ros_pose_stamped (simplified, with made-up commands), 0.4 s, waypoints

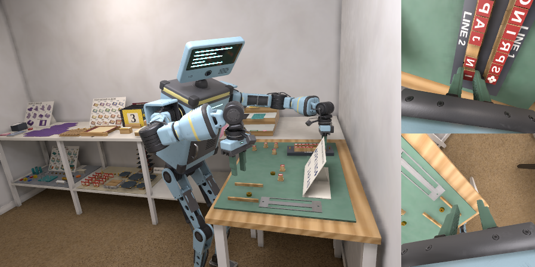R 540 -374 214, 0 1 -100, -14 -99 -1, 36. L 601 370 54, 3 -12 -99, -39 91 -12, 19. Base. Camera 1054 -1118 633, -64 71 -29, 76 64 -11
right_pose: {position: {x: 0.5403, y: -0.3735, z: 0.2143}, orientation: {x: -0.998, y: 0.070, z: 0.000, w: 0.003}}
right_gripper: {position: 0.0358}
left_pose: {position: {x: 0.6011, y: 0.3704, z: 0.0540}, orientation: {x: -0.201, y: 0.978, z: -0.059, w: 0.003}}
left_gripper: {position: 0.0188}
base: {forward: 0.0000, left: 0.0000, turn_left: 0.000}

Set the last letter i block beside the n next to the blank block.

right_pose: {position: {x: 0.5404, y: -0.3734, z: 0.2142}, orientation: {x: -0.998, y: 0.070, z: 0.000, w: 0.003}}
left_pose: {position: {x: 0.5985, y: 0.3673, z: 0.0466}, orientation: {x: -0.201, y: 0.980, z: -0.004, w: 0.015}}
left_gripper: {position: 0.0000}
base: {forward: 0.0001, left: 0.0001, turn_left: 0.000}
